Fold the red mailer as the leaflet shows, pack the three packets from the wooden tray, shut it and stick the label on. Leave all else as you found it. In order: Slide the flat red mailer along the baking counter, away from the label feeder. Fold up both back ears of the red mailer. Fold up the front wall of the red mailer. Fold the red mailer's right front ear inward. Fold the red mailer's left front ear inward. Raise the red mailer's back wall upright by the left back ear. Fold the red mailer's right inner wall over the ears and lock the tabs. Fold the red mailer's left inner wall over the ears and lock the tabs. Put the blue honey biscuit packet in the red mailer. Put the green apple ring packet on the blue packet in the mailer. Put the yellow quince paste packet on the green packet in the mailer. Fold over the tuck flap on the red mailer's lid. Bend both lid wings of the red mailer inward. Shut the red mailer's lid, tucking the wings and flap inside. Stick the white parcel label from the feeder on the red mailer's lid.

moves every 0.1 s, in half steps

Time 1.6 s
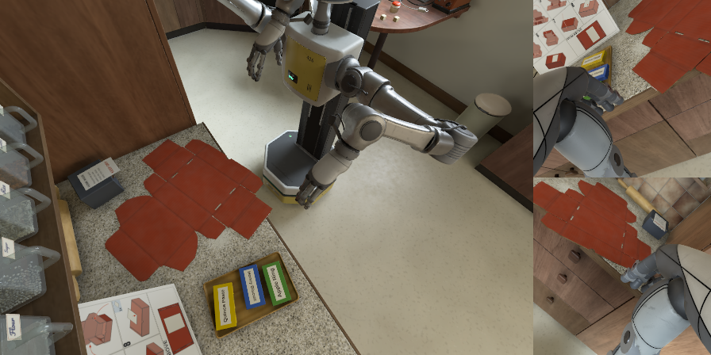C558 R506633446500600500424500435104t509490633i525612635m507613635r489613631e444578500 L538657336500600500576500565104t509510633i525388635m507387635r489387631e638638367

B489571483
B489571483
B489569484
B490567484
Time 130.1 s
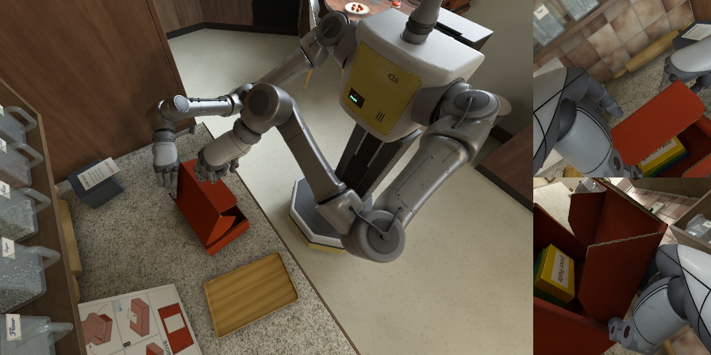C558 R429662341495584447528450418008t517537631i516577636m507547576r489544567e483662441 L469629335485599499586514550043t512490634i517408635m506453581r489457571e555621291

Rr500500502
Ri500496499m500500502r500500502 L501500502
L503498503
hold
Rm500500501
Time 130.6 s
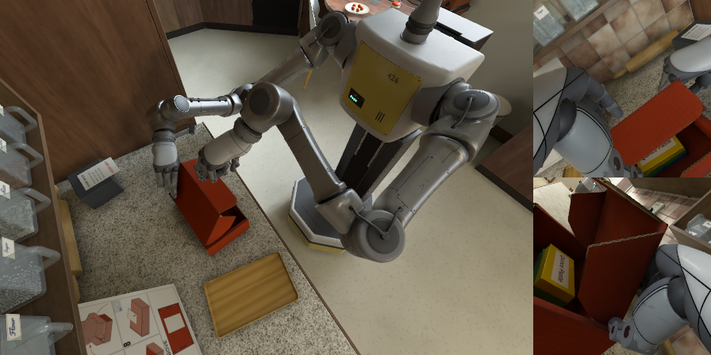C558 R429662341495584447528450418008t517538631i516577635m507547578r489544569e483662441 L469629335485599499586514550043t512490634i517408635m506453581r489457571e555621291

Rr500500501
hold
R499508504t498492502i500498500
R499498504t500499500i500499500r500500499
R499492504i500501500
R499490502t500499500
R496488501t500499500i500502500
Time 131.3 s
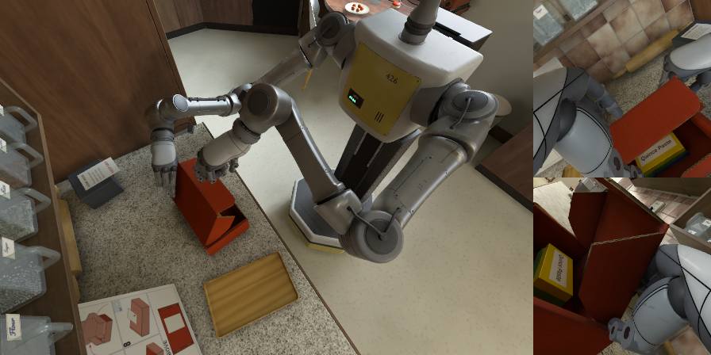C558 R428662341495585447527450418010t517537631i516578635m507547578r489544569e482661441 L468630335485599499586514550043t512490634i517408635m506453581r489457571e555621291

R496488501t498491502i500504500r500500501
R496488501t497486503i500505500m500500501r500500502
R496490499t497487503i500503500
R488492493t498492501m500500501
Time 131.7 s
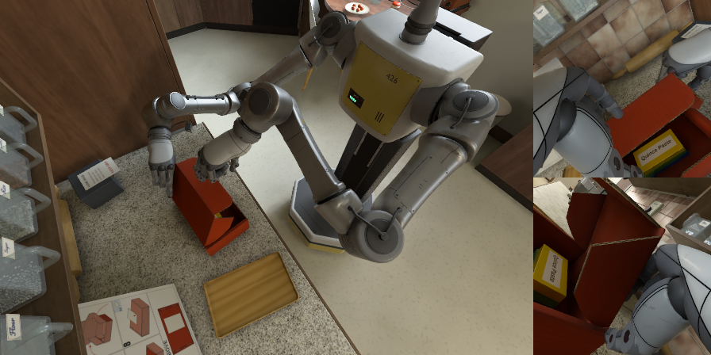C558 R426660341495585447527450418025t514524634i516583636m507547579r489544571e481659441 L469629335485599499586514550043t512490634i517408635m506453581r489457571e555621291

R475492487t499496500
R470494469500496500500
R477498451501486498500t500498500m500500501
R497504436501476496500 L498500499501496502500
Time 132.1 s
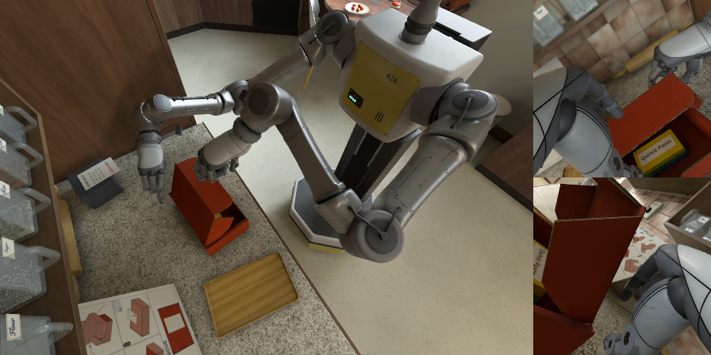C558 R421659335498585447530450419029t514520634i516583636m507547580r489544571e477650433 L469629336485599499585514550043t512490634i517408635m506453581r489457571e555621291

R526510434501470496500 L488502495501492502500e492494507
R547520440501468496500 L481502493500488500500
R551532449501470496500 L479500494500486500500
R543538468501478498500 L479502494500486500500
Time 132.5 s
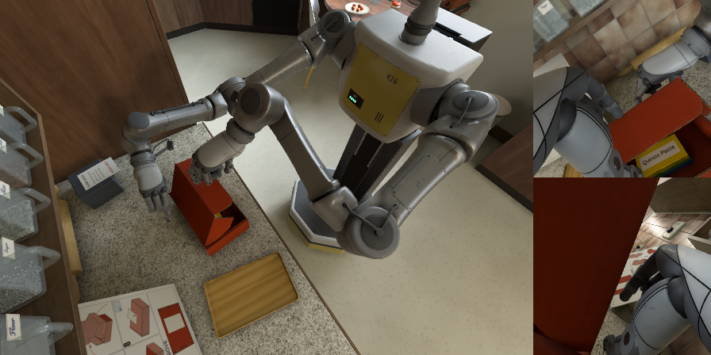C558 R428664322513585449546449427030t513519634i516583636m507547580r489544571e477635416 L465630334485599498581514557043t512490634i517408635m506453581r489457571e552620293

R531540491500488500500 L479502494500488500500
R518530505 L484500496500490500500
R509512508
hold
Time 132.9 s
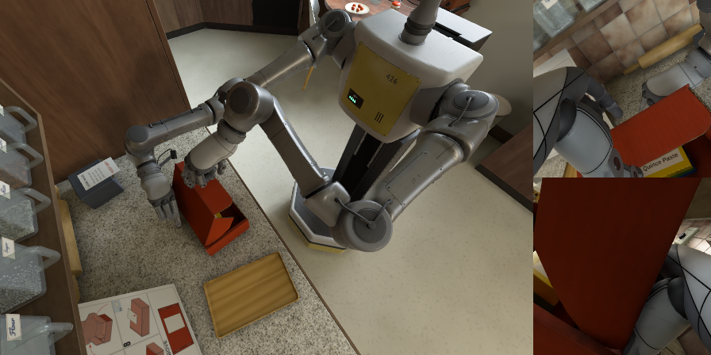C558 R431670320516585449550448430030t513519634i516583636m507547580r489544571e478634412 L461630333485599497577513562043t512490634i517408635m506453581r489457571e550619296

hold
hold
L502500499
R507498504 L498500499503500497500
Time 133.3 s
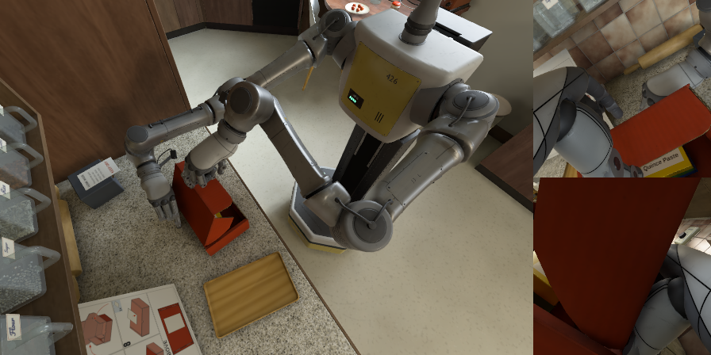C558 R431670320516585449550449430030t513519634i516583636m507547580r489544571e478633412 L461630333485599497577514562043t512490634i517408635m506453581r489457571e550619296

R511498507 L478508488517500472500
R516498512t500500501 L460514477532502446500
R515498514500502500500 L453516477536504439500
R514498512 L459516481534504446500e452424563
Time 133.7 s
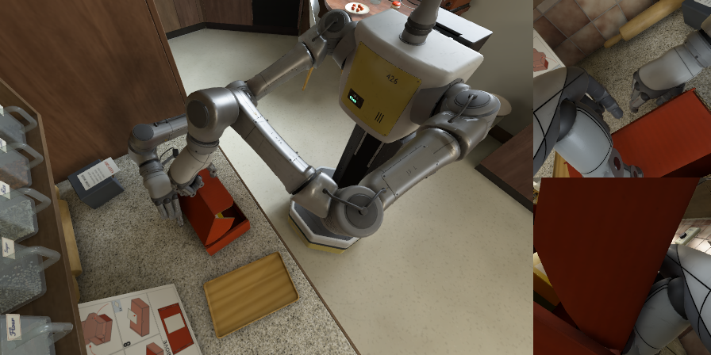C558 R433670321516585450550449430030t513519634i516583636m507547580r489544571e479640416 L456633330510599512577484561043t512490634i517408635m506453581r489457571e543613304

R513498509 L468518485530502453500e454414568
Rt500500499e499496496 L483528486527500465500e460438568
L498540494517500480500e477484542
L511542503495500506500
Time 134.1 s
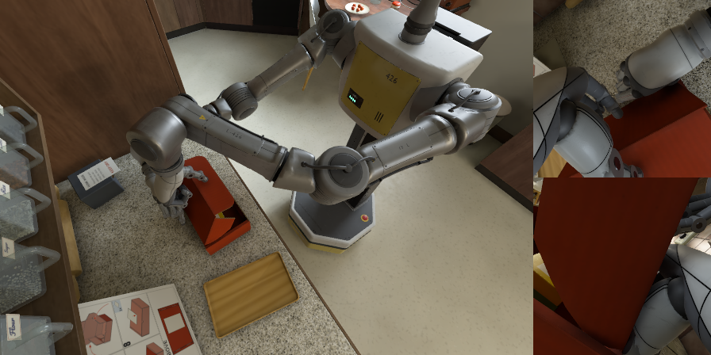C558 R434671323516585449549449429029t513519634i516583636m507547580r489544571e479642418 L451638328541586532568448553043t512490634i517408635m506453581r489457571e536601315

L522540510478498530500
L529548514467498543500
L529558519464500548500t501496500
L520552517470502540500t501495500
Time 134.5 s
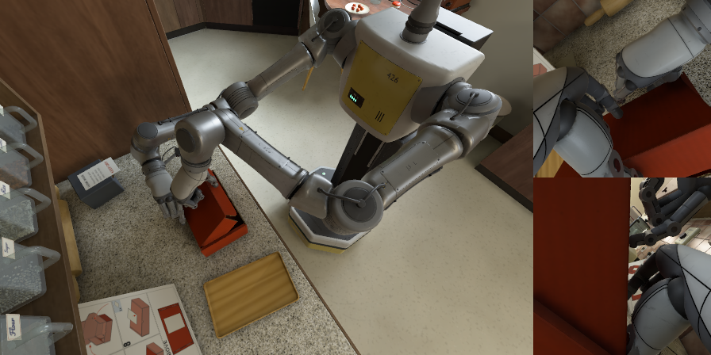C558 R434670323516585449549449430030t513518634i516583636m507547580r489544571e479642418 L455649330518598513576478561048t511495634i517408635m506453581r489457571e545613301

L512538511480500525500t501492500
L504520505491500513500t502491500
L501508502497500505500t502489500
Rt500502501 Lt502489501
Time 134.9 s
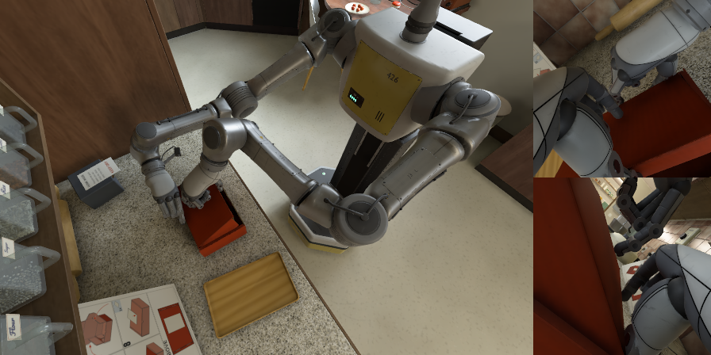C558 R434671323516585450549449430031t513518634i516583636m507547580r489544571e479641417 L456655331506600505579492561048t511495633i517408635m506453581r489457571e548619298

L500500500t502488501
Lt502487501
R506498500t500503500
Rt500504500 Lt502487500
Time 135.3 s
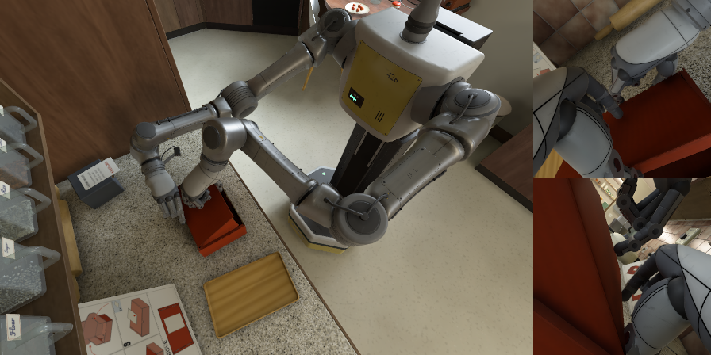C558 R434670323516585450550449430032t513517635i516583636m507547580r489544571e479641417 L456655331507600505579492561046t511493634i517408635m506453581r489457571e548619298

Lt502486500
hold
Rt501504500 Lt502486500
Rt501504499 L500502500499502502500t503485500
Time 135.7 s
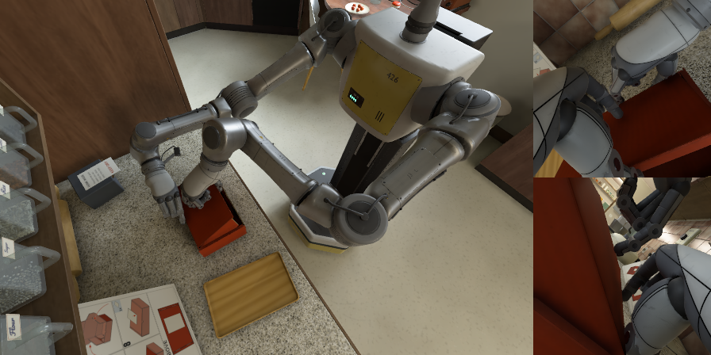C558 R434671323516585450550449430031t513518635i516583636m507547580r489544571e479641417 L456655331507600505579492561045t512492634i517408635m506453581r489457571e548619298

L502512501493514511500
L507522502487524521500
L513528502483518526500t503485500e531532472
R508498498500502500500i501500500 L516528506483506528500e527534479
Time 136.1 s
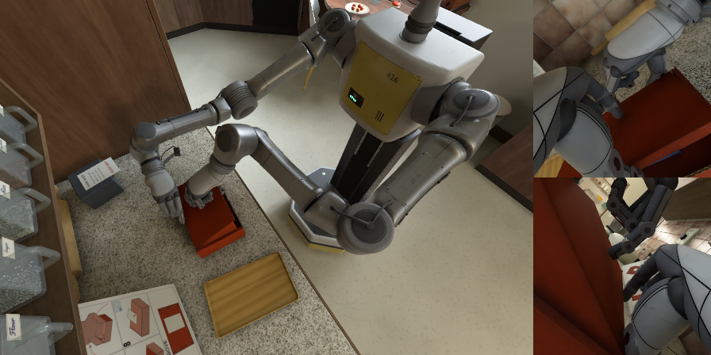C558 R434670323516585450549449430029t514520634i515583635m507547580r489544571e479641417 L457658331496600497586505551044t512491634i517408635m506453581r489457571e553622294

L515526508485500527500
Ri502500500 L512524507487500525500
L507516504t502488499
hold
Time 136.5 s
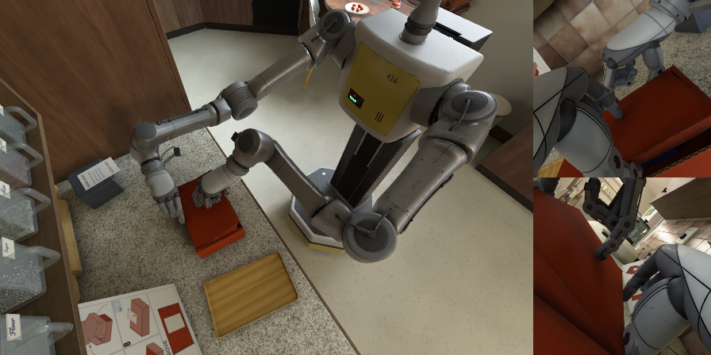C558 R434671323517585450549449430028t514520634i516583635m507547580r489544571e479641418 L459662333481598489584522550040t512487634i517408635m506453581r489457571e557629292

Rt500501501 L501500502499500502500t502491499
hold
Lt501493500
R506492500500502500500t501503500i501498500 L500500500t501494500i500499500
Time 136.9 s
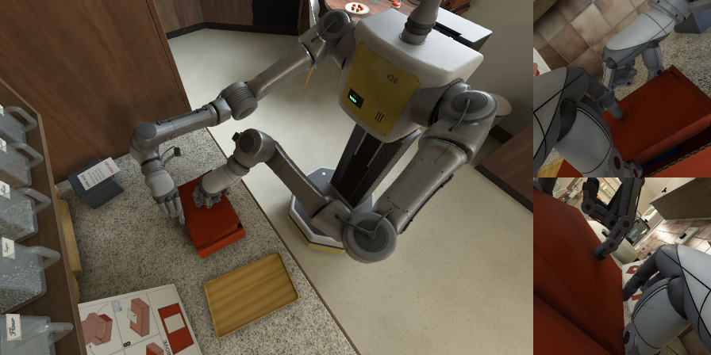C558 R434671323517585450549449430030t513519634i516583635m507547580r489544571e479641418 L459662333481597488584523550040t513487634i517408635m506453581r489457571e557629292

R501464502500510500500t501506500i500495500 L511508503502504499500t500498500i499496500
R492432509500522500500i500491500 L521514506503508497500t500502501i500492500
R485414532505542496500t501505500i500495500 L519510507505506490500t499509501i500490500
R478416557507562489500t501505500i500495500 L509506503509502483500t498514500i500492500
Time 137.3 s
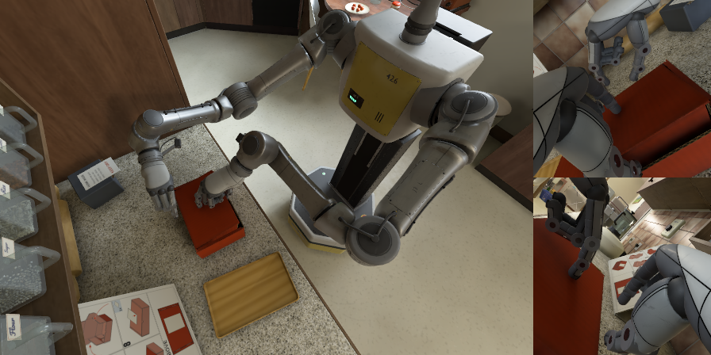C558 R431660325509586449537450422021t514525634i516576635m507547580r489544571e478647425 L461664333483598491586519547042t513484634i516399635m506453581r489457571e558629290

R476436587509578481500t501505500i500496500e519580590 L502504501511500480500t497517499
R475460610507588475500t500503499e532584584 L500502500512500478500t498512499i500497500
R464482617501596483500t501508498i501491498m500500498r500500499e549590571 L507486502511500480500t499505500i500500501
R453496613493598496500t500501500i500499500m499501500r500500501e564590545 L514464506511500480500t500501500
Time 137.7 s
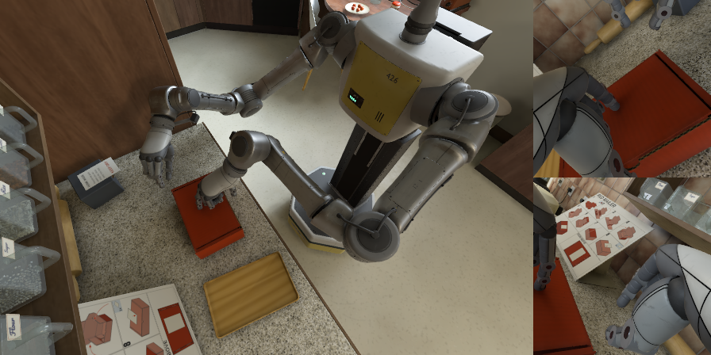C558 R424651346492588454478453415012t515531634i517570635m507547580r489544571e484664443 L463663334497600499588503548063t510502634i516392635m506453581r489457571e556626291

R442508605485596511500t500504499i500496499m500500499r500500499e580592516 L534458517509500483500i500503500
R434514599482594522500t499497501i499503501m500500501r500500501 L552466526509500483500i500503500
R420524589480578529500m500500501 L551496524508500485500e503494495
R404532575480560531500e561542473 L534522515505500488500
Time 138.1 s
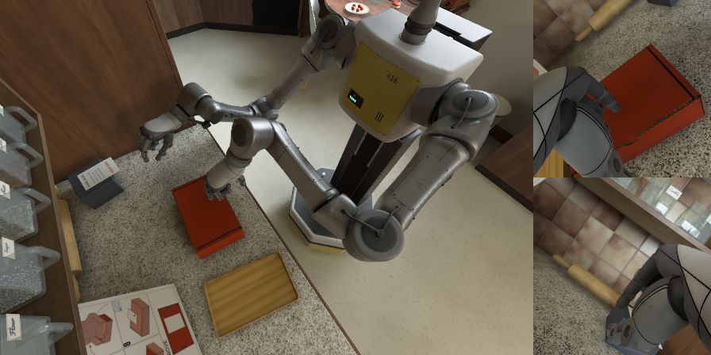C558 R408653367454579459440438450012t515530634i516571635m507547580r489544571e501681443 L471658339509599505587490547061t510501634i516396636m506453581r489457571e556622290

R389544554482542531500i500501500e528516483 L517532507
R383550533484528530500e502496480 L506526505501500498500
R402550509489516524500e490486467 L502514501
R431542487493508517500 Li501501500
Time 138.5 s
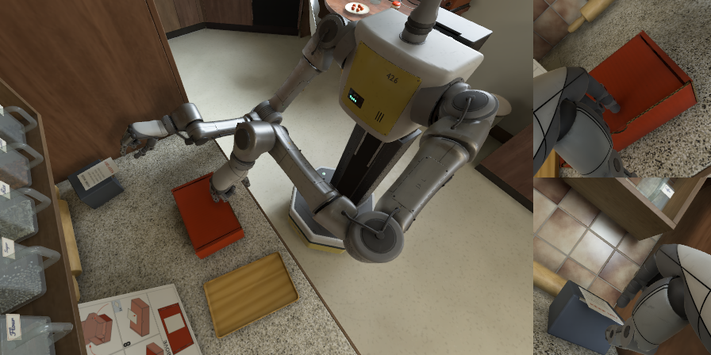C558 R384662374432564463444423470014t515529634i516572635m507547580r489544572e503682440 L473662340511599506587488547061t510501634i515396635m506453581r489457571e557624290

R465524481 L504508499
R488510489 Li502501500
R499500498501500502500
Li502501500
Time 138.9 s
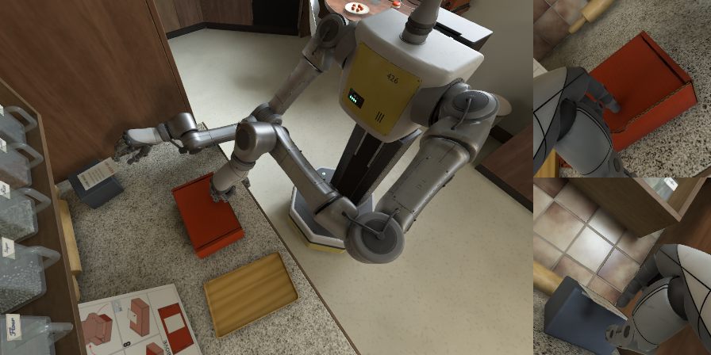C558 R379665372429561463446420472014t515529634i516572635m507547580r489544572e502680435 L473663340510599506587488547061t510501634i516396635m506453581r489457571e557624290

R501498502
R500500500t501502500i500499500 Lt500499500i501504501
R487498491t501505500i500496500 L498488494503504497500t501496500i501507501
R469498482t501506500i500495500 L491468484504510499500t501493500i500510501
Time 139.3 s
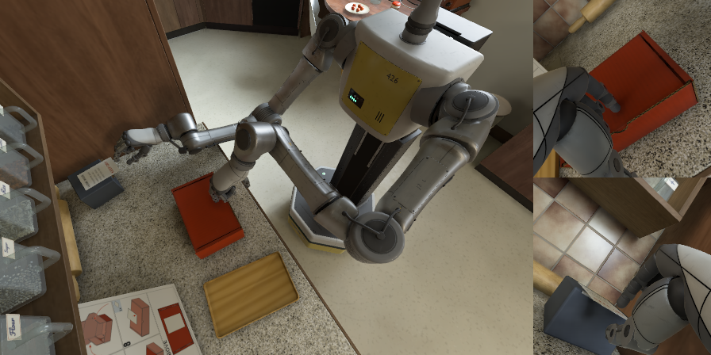C558 R379665372429560463446420472012t515531634i517571635m507547580r489544572e502680434 L473663340510599506587488547060t510501634i516396635m506453581r489457571e557624290

R463498480t501505500i500495500 L470462450508524506500t502491500i500511500
R470496484t501505500i501495500 L450474419512540513500t502490500i500510500
R484496490t501504500i501495500 L439484395515550516500t502489500i500510500
R496496495t501504500i501495500 L436490392516552518500t502489500i500510500
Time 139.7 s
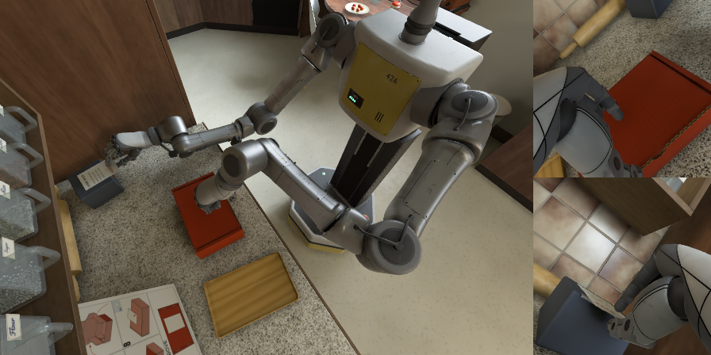C558 R371665368429560463446420472001t516538634i517564636m507547580r489544572e497674429 L463657325507599511597490522038t512487634i516413636m506453581r489457571e563621284

Rt501504500i500495500 L445492408514544519500t502490500i500511500
Rt501504500i500495500 L458494431511534515500t501492500i500511500
Rt501505500i500498500 L476496461505520511500t501493501i500511500
Rt501505500i500500499 L492496486t501493501i500506500
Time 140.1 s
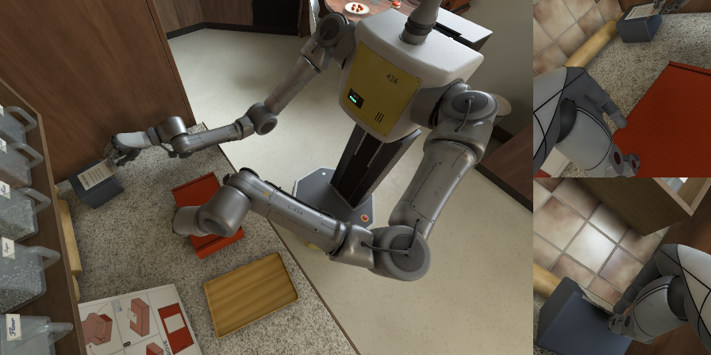C558 R371665368429560463447420472000t517541635i517560636m507547580r489544572e497674429 L454656311502598518600499497020t514476634i517426636m506453581r489457571e564621283

Rt501505498i501493498r500500499 Lt502491500i500505500
Rt501509496i502487496m500500497r500500497 Lt500497499i500507499m500500499
Rt501513495i503481494 Lt500499500i499502500
Rt501513495i503483494m500500496r500500497 Li500501500
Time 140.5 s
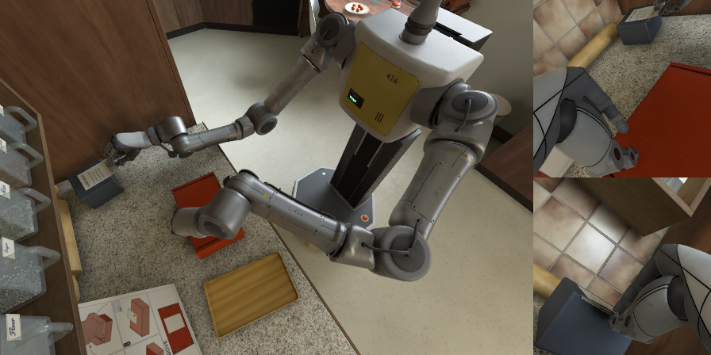C558 R371665368429560463447420472000t517543634i517559636m507547579r489544570e497674429 L454656310501598518600500496010t515470634i517433635m506453580r489457571e565621283

Rt501513495i503484494m500500497r500500497 Lt501494499i501504499r500500499
Rt501513496m500500497r500500497 Lt501497500i500499500m500500501r501500500
Rt501512496m500500497r500501497
Rt500512496m500500497r500501497 L502498501
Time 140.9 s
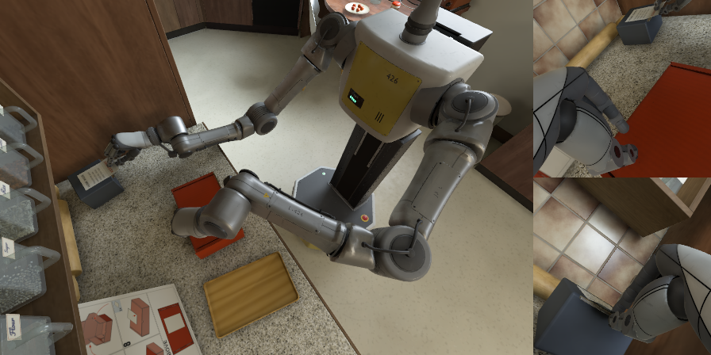C558 R371665368429560463447420472000t518544634i518559636m507547574r489544565e497674429 L454656310501598518600500496008t516467634i517432635m506453580r490457571e565621283

Rt500511496m500500497r500501497
Rt500511496m500500497r500501497
Rt500511496m500500497 L502498501
Rt500511496m500501497r500501498
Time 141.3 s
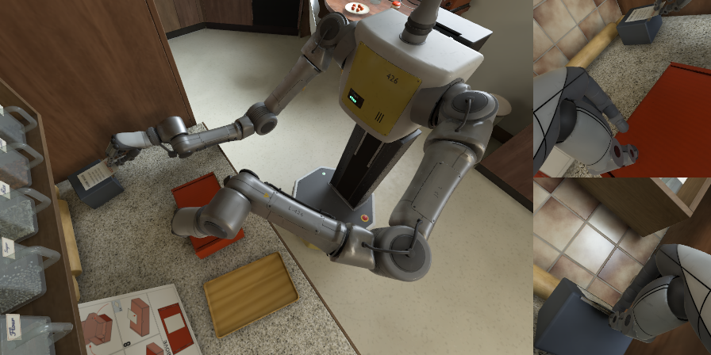C558 R371665368429560463447420472000t517544634i518559636m507547570r489545562e497674429 L454656310501598518600500496009t516467634i517432636m506453581r490457571e565621282

R501498502t500511496
R500490500t500511496m500501499r500501499
R500476500t500511496
R497460497t500511496
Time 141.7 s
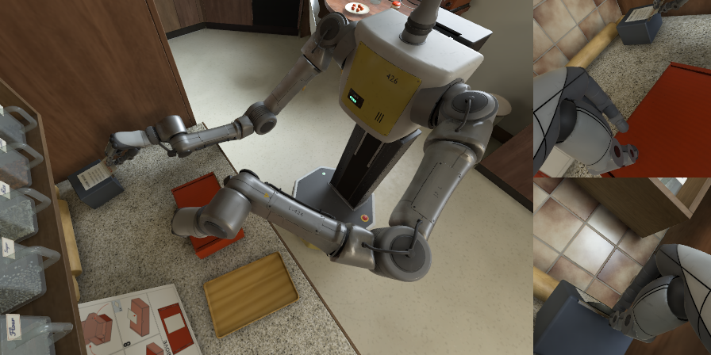C558 R371664368429560463447420472000t518545634i518558636m507548568r489547560e496673429 L454656310501598518600500496009t516467634i517432636m506453581r490457571e565621282

R497442497t500511496i502485494
R496424495t500510496
R505410496t500510496
R528402496501500502500t500510496
